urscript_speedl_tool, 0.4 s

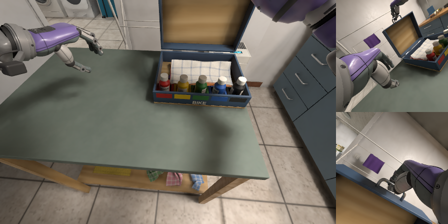R 123 42 599, 5 63 78, 4 -78 63, 0, tips 15 40 124, 20 51 124, 5 50 124, -13 53 121. L -217 230 370, 25 88 40, -47 47 -75, 44, tips 15 -17 125, 21 -76 125, 4 -76 126, -12 -77 121. Base. Head 5 52. Camera 396, 0 79 62, 100 0 0

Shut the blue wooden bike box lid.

speedl(in_tool([0.002, -0.073, -0.073, -0.08, -0.01, -0.01]), a=5) # right
rq_move(253) # right
set_thumb([0.000, 0.000, 0.000]) # right
set_index([0.000, 0.000, 0.000]) # right
set_middle([0.001, -0.003, -0.002]) # right
set_ring([0.000, 0.000, 0.000]) # right
speedl(in_tool([0.000, 0.000, 0.000, 0.00, 0.00, 0.00]), a=5) # left
rq_move(138) # left
set_thumb([0.000, 0.000, 0.000]) # left
set_index([0.000, 0.000, 0.000]) # left
set_middle([0.000, 0.000, 0.000]) # left
set_ring([0.000, 0.000, 0.000]) # left
set_base([0.000, 0.000, 0.000])
set_head([0.00, 0.00])
